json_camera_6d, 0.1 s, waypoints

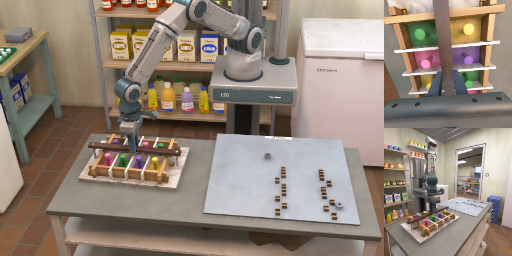R -203 66 1634, 2 84 54, -19 53 -83, 23. Base. Camera 1009, -3 -84 -54
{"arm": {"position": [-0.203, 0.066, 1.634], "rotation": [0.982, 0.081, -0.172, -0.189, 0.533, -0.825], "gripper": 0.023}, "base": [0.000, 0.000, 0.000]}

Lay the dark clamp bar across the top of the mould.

{"arm": {"position": [-0.202, 0.075, 1.639], "rotation": [0.980, 0.087, -0.177, -0.196, 0.532, -0.824], "gripper": 0.000}, "base": [0.000, 0.000, -0.001]}
